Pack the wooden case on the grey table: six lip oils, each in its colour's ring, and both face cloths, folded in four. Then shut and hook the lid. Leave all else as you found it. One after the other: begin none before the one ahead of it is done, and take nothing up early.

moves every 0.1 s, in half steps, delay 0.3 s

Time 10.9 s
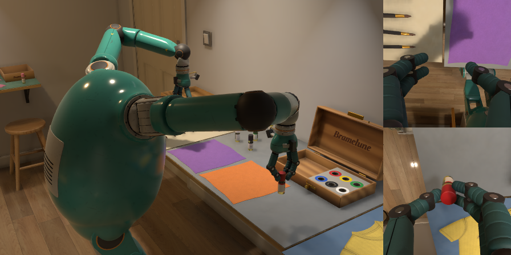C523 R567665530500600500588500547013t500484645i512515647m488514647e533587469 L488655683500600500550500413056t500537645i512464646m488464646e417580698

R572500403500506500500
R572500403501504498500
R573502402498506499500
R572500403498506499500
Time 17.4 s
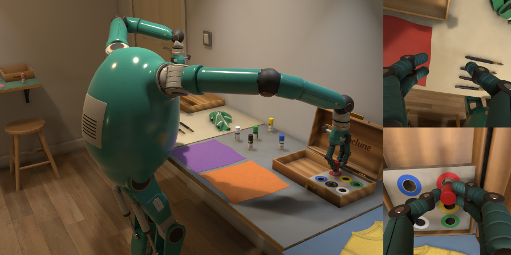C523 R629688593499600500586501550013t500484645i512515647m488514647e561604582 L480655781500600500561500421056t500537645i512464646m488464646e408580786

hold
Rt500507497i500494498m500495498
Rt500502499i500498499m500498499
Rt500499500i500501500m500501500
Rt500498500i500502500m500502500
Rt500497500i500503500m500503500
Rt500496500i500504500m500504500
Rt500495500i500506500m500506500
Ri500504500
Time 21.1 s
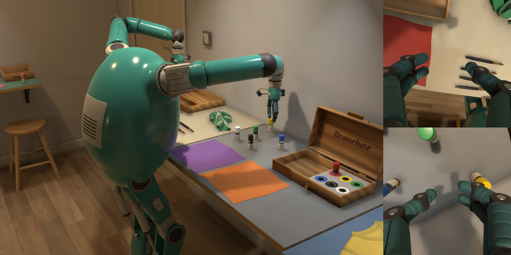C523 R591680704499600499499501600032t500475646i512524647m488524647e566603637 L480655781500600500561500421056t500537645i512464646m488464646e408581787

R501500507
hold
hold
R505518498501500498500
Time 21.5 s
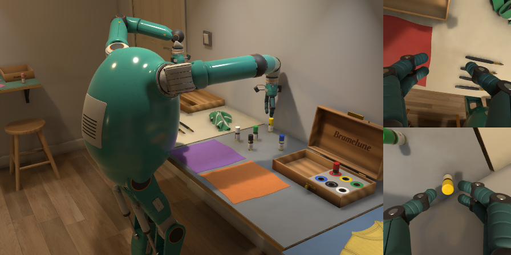C523 R591680718499600499500501600032t500475646i512524647m488524647e560606652 L480655781500600500561500421056t500537645i512464646m488464646e408580786

R510536498t500503500i500497500m500497500
R507544499t500503499i500497499m500497499
R503540499t500502500i500497500m500497500
R500524500t500503499i500497499m500497499
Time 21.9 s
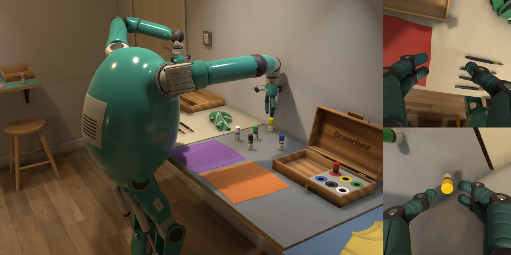C523 R592681718500600500500500600032t500475646i512524647m488524647e561607652 L480655781500600500561500421056t500537645i512464646m488464646e408580786

Rt500499500i500500501m500501500
R500500500t500500501i500501500m500500501
Rt500503500i500496500m500497500
Rt500504500i500494499m500496500
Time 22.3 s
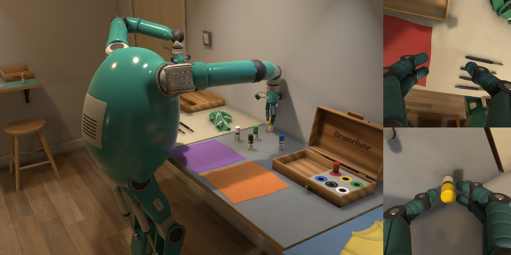C523 R593689717500600500500500600026t500478645i512521647m488521646e560612653 L480655781500600500561500421056t500537645i512464646m488464646e408580786

Rt500505500i500495500m500494500
Rt500504500i500495500m500495500
Rt500504500i500496500m500495500
Rt500499500i500495500m500495500
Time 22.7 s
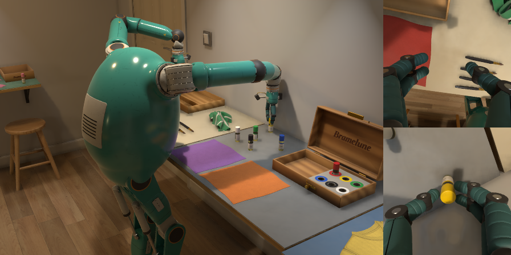C523 R593689717500600500500500600020t500481645i512517646m488518646e560612653 L480655781500600500561500421056t500537645i512464646m488464646e408580786

Rt500502499i500498499m500498499
Rt500506497i500496498m500496498
Rt500511496i500495498m500495498
Rt500511496i500494498m500494498
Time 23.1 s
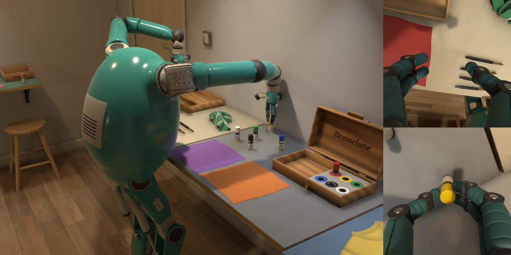C523 R593689717500600500500500600016t500481646i512514647m488514647e560612653 L480655781500600500561500421056t500537645i512464646m488464646e408580786

hold
Rt500509497i500493497m500493497
hold
hold
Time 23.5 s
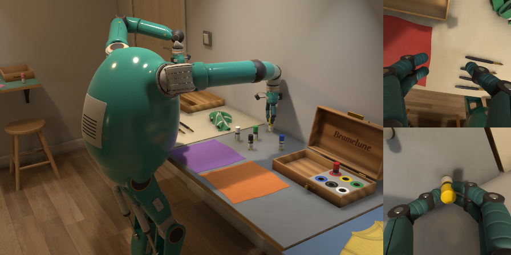C523 R593689717500600500500500600013t500484645i512514647m488514647e560612653 L480655781500600500561500421056t500537645i512464646m488464646e408580786

hold
hold
R499500502
hold
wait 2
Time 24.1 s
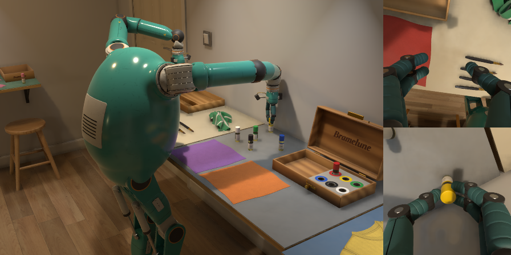C523 R593689717500600500500500600013t500484645i512514646m488514646e560612653 L480655781500600500561500421056t500537645i512464646m488464646e408580786

R500476500
R500450500
R500418500e505448489
R499400493e507438481
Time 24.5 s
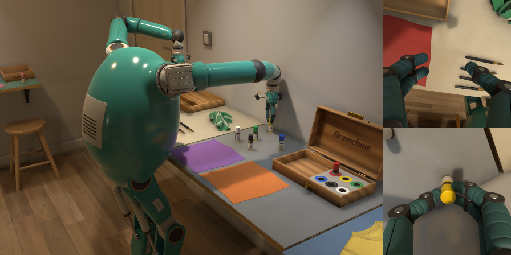C523 R593689717500600500500500600013t500484645i512514646m488514646e560612653 L480655781500600500561500421056t500537645i512464646m488464646e408580786

R499408464e517440450
R498438428e524450416
R498468400
R498490386
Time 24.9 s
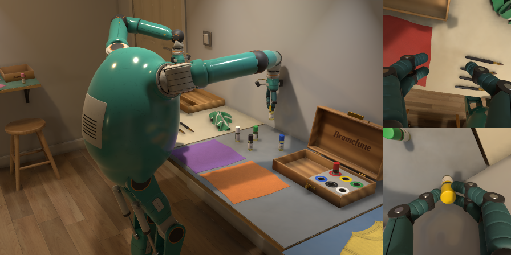C523 R593670716501600500499500600013t500484645i512514646m488514646e561602650 L480655781500600500561500421056t500537645i512464646m488464646e408580786

R496502381
R496500381
R497500379e492482386
R499500380e483484390
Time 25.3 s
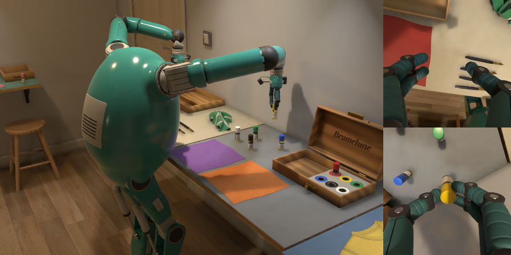C523 R592664694501600500499500600013t500484645i512514646m488514646e567594628 L480655780500600500561500421056t500537645i512464646m488464646e408580786

R502500388499506502500e478490401
R507500400499516502500e475488417
R514502418499536502500
R520498439500556500500
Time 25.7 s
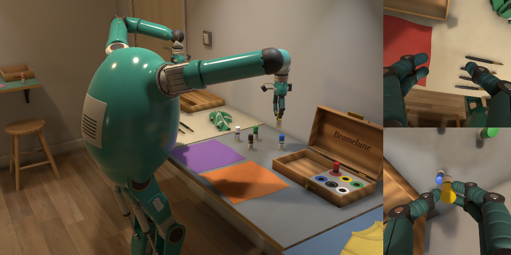C523 R592664667501600500500500600013t500484645i512514646m488514646e565590603 L480655781500600500561500421056t500537645i512464646m488464646e408581786

R525500448499564502500
R526500448499564502500
R526500448500564500500
R525500452500562500500
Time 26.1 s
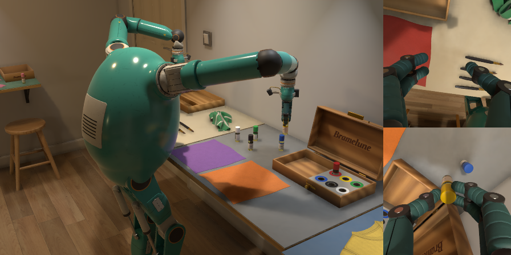C523 R595664651501600500532499595013t500484645i512514646m488514646e561589588 L480655781500600500561500421056t500537645i512464646m488464646e408580786

R521500461500550500500
R515500474500534500500
R509500486500516500500
hold
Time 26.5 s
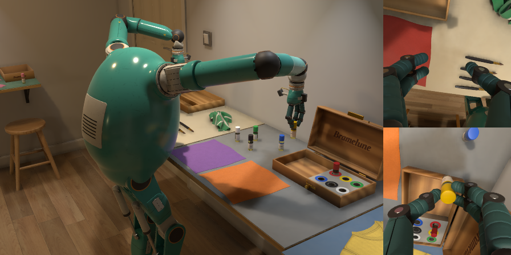C523 R601664640500600500572500570013t500484645i512514646m488514646e558589582 L480655780500600500561500421056t500537645i512464646m488464646e408580786

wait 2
B500499500
B499495498
B498489495
B498483493
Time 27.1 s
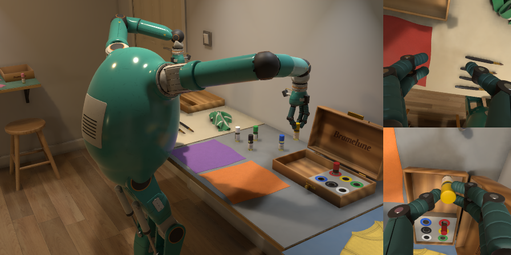C523 R602664637500600500579500562013t500484645i512514646m488514646e557589580 L480655781500600500561500421056t500537645i512464646m488464646e408580786

B497478491
B495473489
B495470488
B495467487
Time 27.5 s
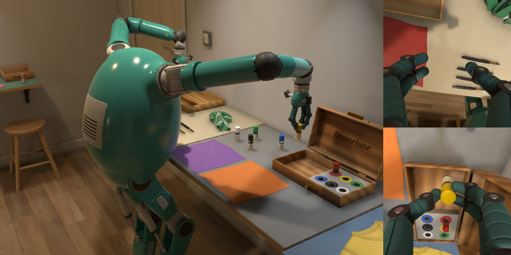C523 R604664632500600500579500561013t500484645i512514646m488514646e559589575 L484655777500600500560500420056t500537645i512464646m488464646e411580783

B494466486
B494465485
B494465486
B494467487
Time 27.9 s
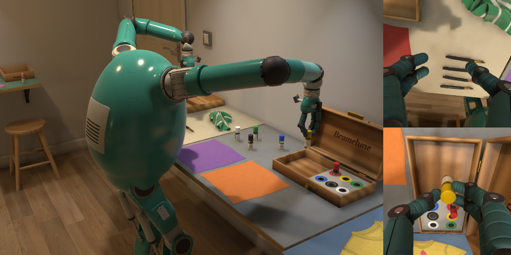C523 R609664614500600500581500558013t500484645i512514646m488514646e562589559 L494655763500600500557500418056t500537645i512464646m488464646e422580772

B495470487
B496473488
B496477491
B497482493
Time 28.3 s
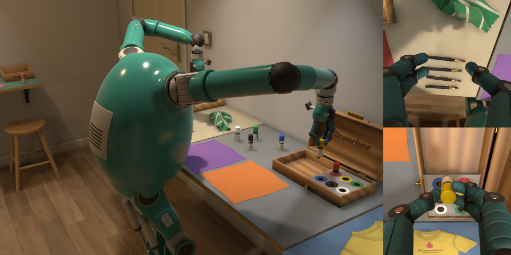C523 R614664593500600500584500554013t500484645i512514646m488514646e564589540 L506655747500600500553500415056t500537645i512464646m488464646e434580759

B498487495
B499493497
hold
hold
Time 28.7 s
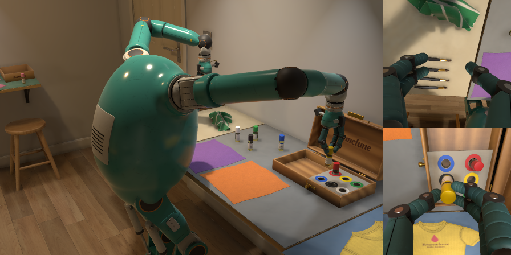C523 R617664578500600500586500552013t500484645i512514646m488514646e566589527 L514655735500600500551500414056t500537645i512464646m488464646e442580750

hold
hold
hold
R525500507
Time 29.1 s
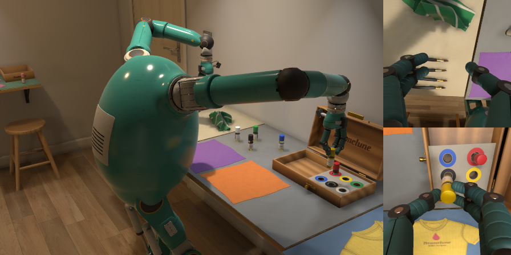C523 R618664576500600500586500551013t500484645i512514646m488514646e566589525 L515655734500600500550500414056t500537645i512464646m488464646e444580749

R551500518
R571506527500502500500
R581514529
R559534521
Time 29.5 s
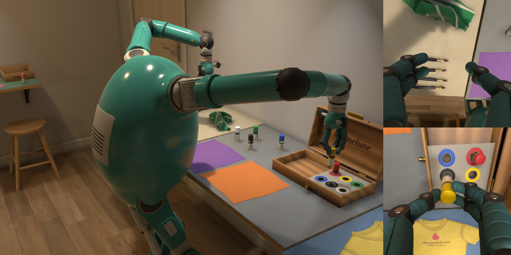C523 R620664576500600500586500551013t500484645i512514646m488514646e567589527 L515655733500600500550500414056t500537645i512464646m488464646e444580749

R527554508
R508558502
R503548499e506514510
R500528500
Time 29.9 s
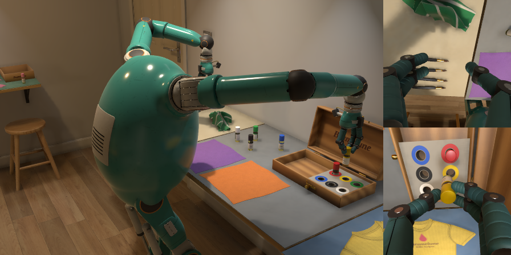C523 R635668582499600500586500551013t500484645i512514646m488514646e575595540 L515655734500600500550500414056t500537645i512464646m488464646e444580749

hold
hold
hold
R500510500501500498500
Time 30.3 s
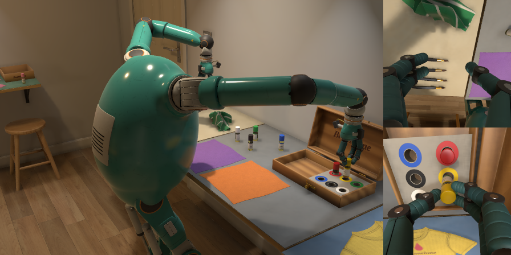C523 R636678582500600500586500551013t500484645i512514646m488514646e577599542 L515655733500600500550500414056t500537645i512464646m488464646e444580749

R500520500502500496500
R500526500
R500526500
R500528500
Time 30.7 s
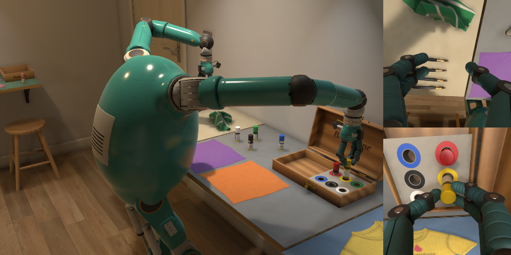C523 R636680582501600501586499551013t500484645i512514646m488514646e577599542 L515655734500600500550500414056t500537645i512464646m488464646e444580749

R500528500
R500518500
R500506500
hold
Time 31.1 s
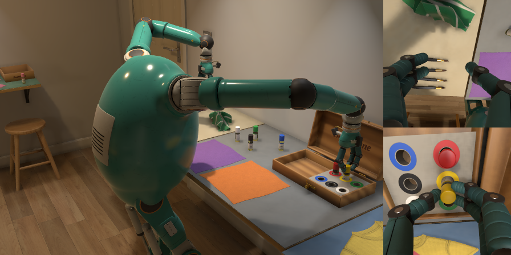C523 R636686582502600501586498550013t500484645i512514646m488514646e577602542 L515655734500600500550500414056t500537645i512464646m488464646e444580749

hold
R500500500
Rt500507498i500495499m500495499
Rt500502499i500498499m500498499
Rt500499500i500501500m500501500
Rt500498500i500502500m500502500
Rt500497500i500503500m500503500
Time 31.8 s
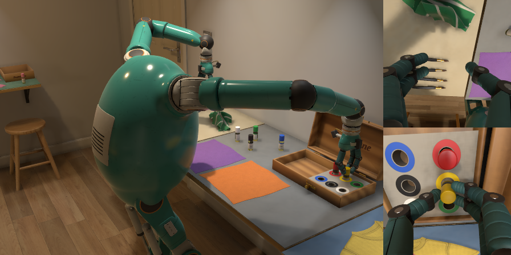C523 R636687582502600501586498551013t500484645i512514646m488514646e577603542 L515655734500600500550500414056t500537645i512464646m488464646e444580749

Rt500496500i500504500m500504500
Rt500496500i500505500m500505500
hold
Ri500503500m500503500
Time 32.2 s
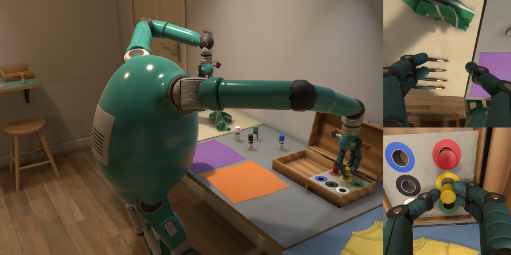C523 R636687582502600501586498551018t500481645i512516647m488516647e577603542 L515655734500600500550500414056t500537645i512464646m488464646e444580749

Rt500499500
R500496500
R500476500
R497454505t500498500i500502500m500502500
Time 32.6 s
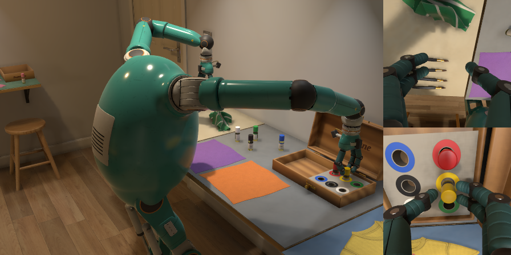C523 R636687582502600501586498551027t500478645i512521647m488521647e577603542 L515655734500600500550500414056t500537645i512464646m488464646e444580749

R479448534
R460458567i500502500m500502500
R445478593e507478528
R438496608
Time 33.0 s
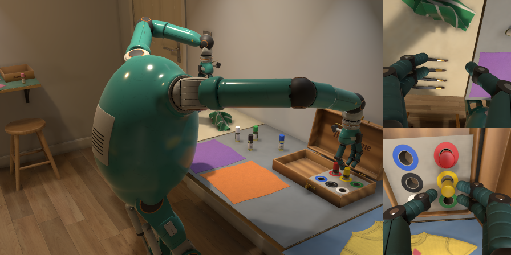C523 R635681583502600501586498550029t500476645i512522647m488522647e577601541 L515655733500600500550500414056t500537645i512464646m488464646e444580749

R434502613
R432504612
R434502613e515498567
R435504611499500502500e513498575
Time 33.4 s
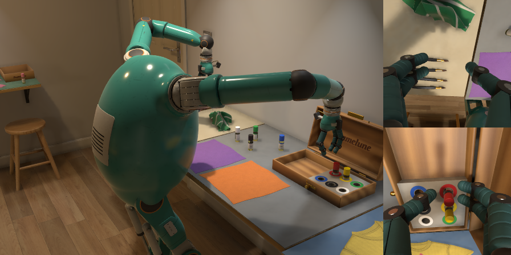C523 R623677604502600501586498551031t500475645i512524647m488524647e578596546 L515655734500600500550500414056t500537645i512464646m488464646e444580749

R435504611e511502580
R432504612e507506585
R435502611502500501500e500506589
R435502611e495508595
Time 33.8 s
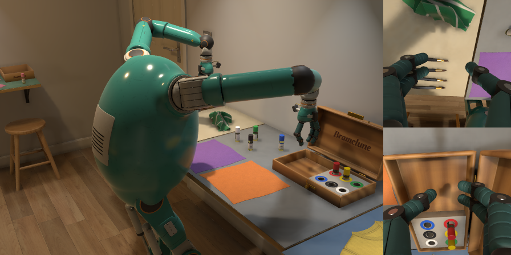C523 R608678629502600500586499550031t500475645i512524647m488524647e581596561 L515655734500600500550500414056t500537645i512464646m488464646e444580749

R433504610e489510599
R432506612e481512602
R434502613e473514604
R435504611499500502500e464516605
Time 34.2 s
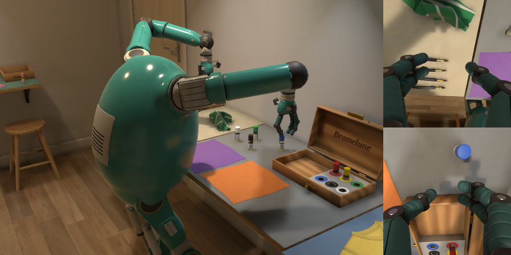C523 R593678653501600500586499550031t500475645i512524647m488524647e581598581 L515655733500600500550500414056t500537645i512464646m488464646e444580749

R436504607e455518600
R440502600e449516593
R452502579e453512571
R468504554
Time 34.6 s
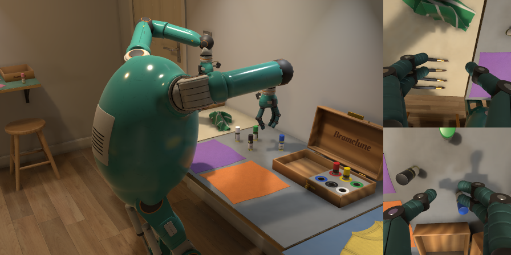C523 R578679678500600499586500550031t500475645i512524647m488524647e575601604 L515655734500600500550500414056t500537645i512464646m488464646e444580749

R485500526
hold
hold
hold
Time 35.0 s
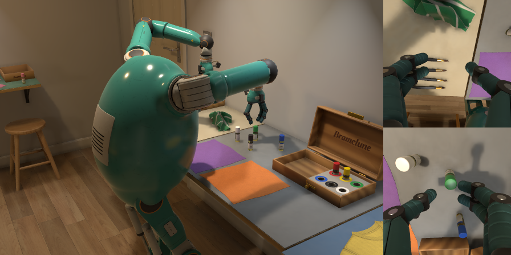C523 R569680693500600499586500550031t500475645i512524647m488524647e565604621 L515655734500600500550500414056t500537645i512464646m488464646e444580749

R506518501
R509536500t500503500i500497500m500497500
R507544499t500503499i500497499m500497499
R503540499t500502500i500497500m500497500
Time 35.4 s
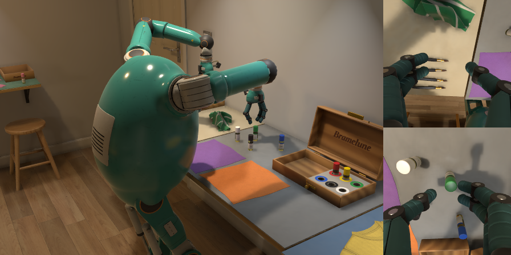C523 R569680693500600500586500550031t500475645i512524647m488524647e564604621 L515655733500600500550500414056t500537645i512464646m488464646e444580749

R500524500t500503499m500498499
Rt500499500i500501500m500501500
Rt500503500i500498500m500498500
R500500500i500496500m500497501
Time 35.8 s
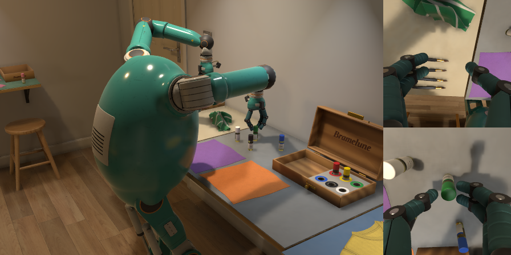C523 R570689693500600499586500550026t500478645i512521646m488521646e564610622 L515655734500600500550500414056t500537645i512464646m488464646e444580749

hold
Rt500504500i500495500m500496500
Rt500504501i500495500m500495500
Ri500495500m500495500
Rt500499500i500501500m500495500
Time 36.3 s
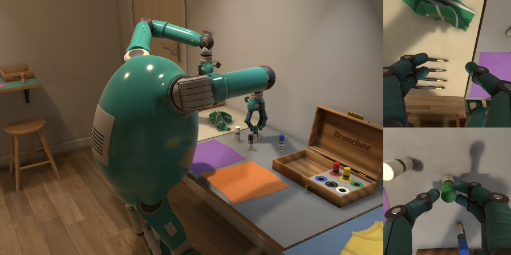C523 R570689693500600500586500550021t500481645i512518646m488519647e563611622 L515655734500600500550500414056t500537645i512464646m488464646e444580749

Ri500501500m500494500
Rt500503499i500498499m500499499
Rt500508498i500494499m500498499
Rt500509497i500494498m500498498
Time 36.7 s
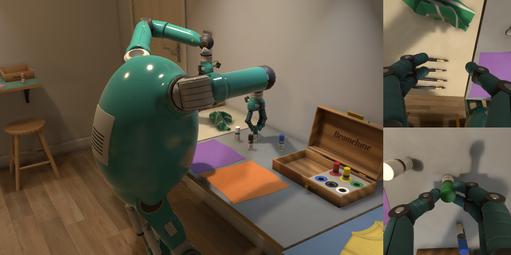C523 R570689693500600500586500550016t500482646i512516647m488514647e563611622 L515655734500600500550500414056t500537645i512464646m488464646e444580749

Rt500506498
Rt500506498i500493498m500495498
Rt500507498m500494498
hold
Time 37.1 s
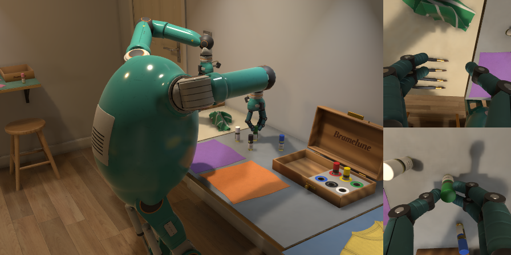C523 R570689693500600500586500550014t500484645i512516647m488514647e564611622 L515655734500600500550500414056t500537645i512464646m488464646e444580749

hold
R500476500t500508497i500492497
R500448500
R501414498e508444488
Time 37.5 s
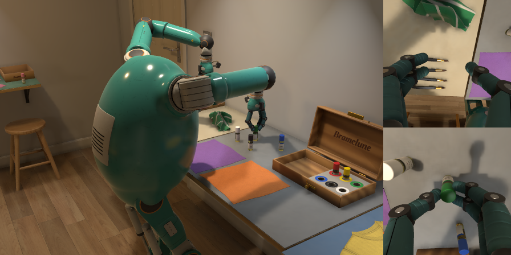C523 R570689693500600500586500550013t500484645i512516647m488513646e563611622 L515655734500600500550500414056t500537645i512464646m488464646e444580749

R506400487e512434479
R528416455e529442447
R547450418t500509497i500491497m500494498e547460418
R562478397t500510497m500493498e551476400
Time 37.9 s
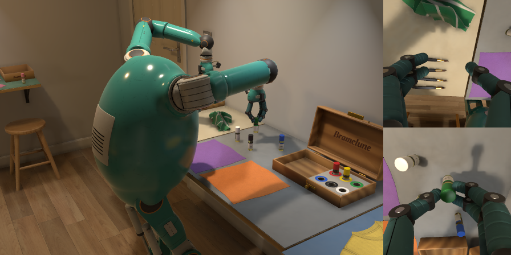C523 R571675693501600500586500550013t500484645i512516647m488513646e565604621 L515655734500600500550500414056t500537645i512464646m488464646e444580749

R564492391e545486395
R564496391t500510496e536490395
R563500390e526494397
R565500389e519494398
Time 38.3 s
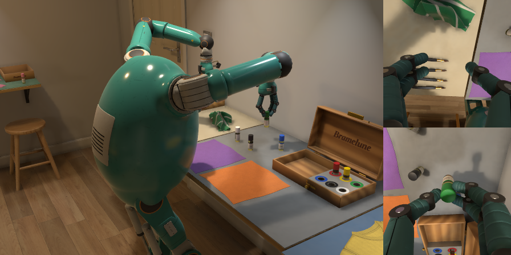C523 R581666675501600500586499550013t500484646i512516647m488513646e574594605 L515655733500600500550500414056t500537645i512464646m488464646e444581749

R565498389e511494401
R564502388e505498405
R564496391e498496411
R564500388e494498418
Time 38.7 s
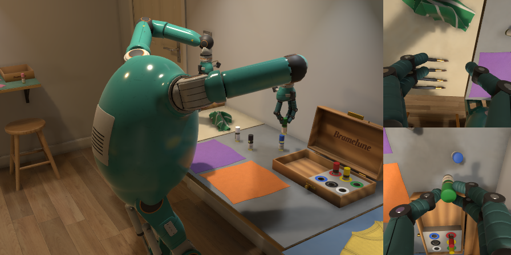C523 R596665650500600500586499550013t500485645i512516647m488513647e580592582 L515655734500600500550500414056t500537645i512464646m488464646e444580749

R564500388e490500422
R565500389e488504430
R565496389e487502439
R564500388e486502445
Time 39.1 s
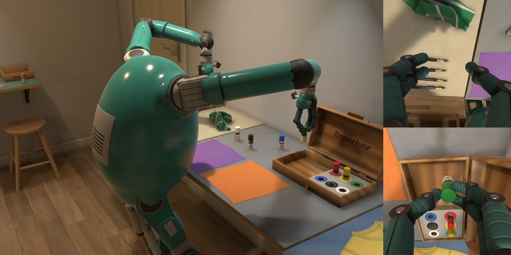C523 R610665626500600500586500550013t500485645i512516647m488513647e580592562 L515655734500600500550500414056t500537645i512464646m488464646e444580749

R565498389e486502454
R564500391e487506461
R564498393e491508472
R559508397e492512479
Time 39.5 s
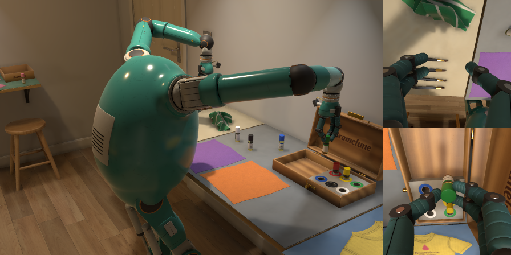C523 R624665601500600500586500551013t500485645i512516647m488513647e577592547 L515655734500600500550500414056t500537645i512464646m488464646e444580749

R553514410i500490496m500493497e498514490
R537538436
R521550466
R509554486
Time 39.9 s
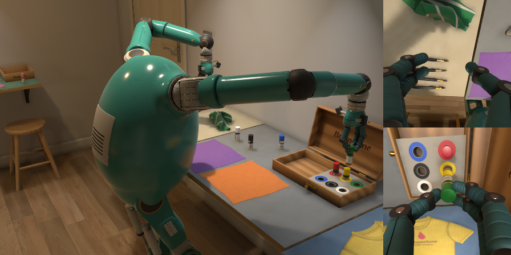C523 R638666578500600501586500550013t500485645i512516647m488513647e575594540 L515655733500600500550500414056t500537645i512464646m488464646e444580749

R504544497
R499526502
hold
R500500500
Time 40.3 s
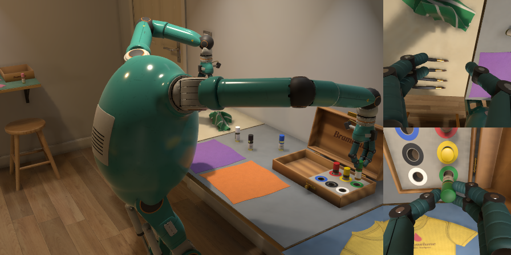C523 R642676571500600500586500550013t500484645i512515647m488513646e576600540 L515655734500600500550500414056t500537645i512464646m488464646e444580749

hold
R500502500
R502510501
R502518501
R502522501
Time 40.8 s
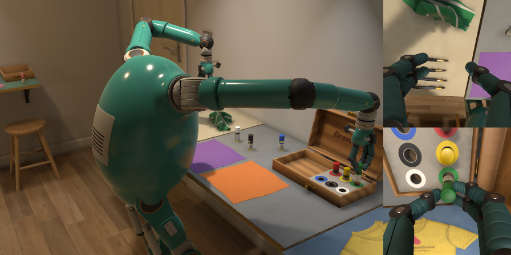C523 R642678571500600500586500550013t500484645i512515647m488513646e577601541 L515655734500600500550500414056t500537645i512464646m488464646e444580749

R501526498
R500528500
R500528500
R500518500
